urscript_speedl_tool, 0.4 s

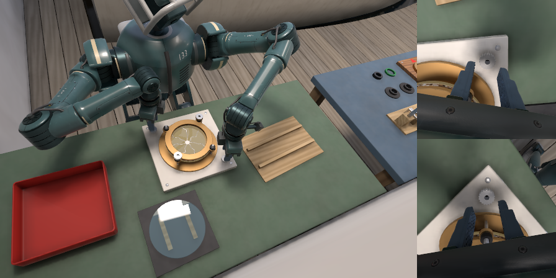R -118 724 517, 0 100 0, 12 0 99, 35. L 148 731 413, 0 100 0, 8 0 -100, 35. Base. Camera 1652, 10 84 53, 99 -11 0

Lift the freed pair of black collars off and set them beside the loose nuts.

speedl(in_tool([-0.102, -0.022, -0.050, 0.00, -0.01, 1.35]), a=5) # right
rq_move(174) # right
speedl(in_tool([-0.102, -0.048, -0.055, 0.00, 0.00, 0.00]), a=5) # left
rq_move(175) # left
set_base([0.000, 0.000, 0.000])
